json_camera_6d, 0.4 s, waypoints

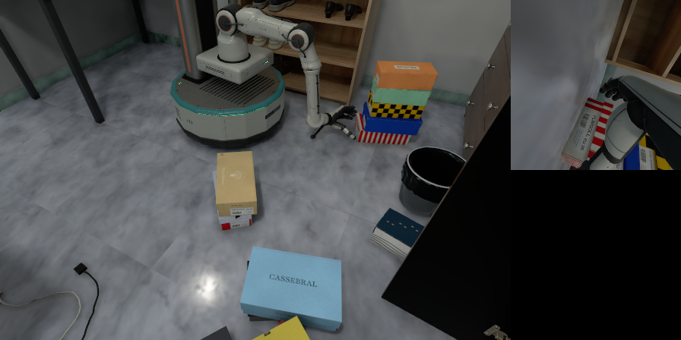R 556 -242 1694, 91 38 14, 18 -68 71, 136, tips 22 -34 164, 30 167 165, 6 167 166, -18 168 160, -40 163 134. Base. Camera 1060, -2 -72 -70
{"arm": {"position": [0.556, -0.242, 1.694], "rotation": [-0.363, 0.623, 0.693, 0.178, -0.684, 0.708], "gripper": 0.136, "thumb": [0.022, -0.034, 0.164], "index": [0.030, 0.167, 0.165], "middle": [0.006, 0.167, 0.166], "ring": [-0.018, 0.168, 0.160], "little": [-0.040, 0.163, 0.134]}, "base": [0.000, 0.000, 0.000]}

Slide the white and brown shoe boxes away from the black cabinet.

{"arm": {"position": [0.498, -0.275, 1.675], "rotation": [-0.363, 0.624, 0.692, 0.176, -0.684, 0.708], "gripper": 0.136, "thumb": [0.021, -0.034, 0.164], "index": [0.030, 0.167, 0.164], "middle": [0.006, 0.167, 0.165], "ring": [-0.018, 0.168, 0.160], "little": [-0.040, 0.164, 0.133]}, "base": [0.000, 0.000, 0.000]}
